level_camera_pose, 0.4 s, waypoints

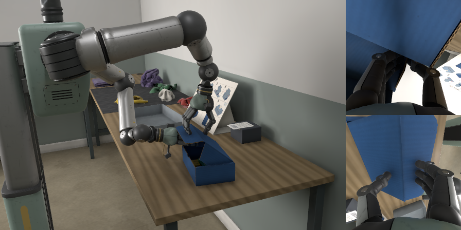R 75 425 1198, -22 98 -5, -95 -22 -21, 55, tips 0 -37 145, 23 34 146, 0 35 146, -23 35 147. L 75 502 1297, 97 21 12, -18 35 92, 2, tips 0 14 144, 23 -1 144, 0 -5 145, -23 -10 146. Base. Camera 1425, -1 29 96, 100 5 0
R519606550478598495405478479055t500500500i500500500m500500500r500500500 L519625574597521512482535592002t500500500i500500500m500500500r500500500 B500500500

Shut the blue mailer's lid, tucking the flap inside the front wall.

R518606550478598496404478482054r500500501 L506625572598521504488535593034t500518500i500480502m500482501r500485500
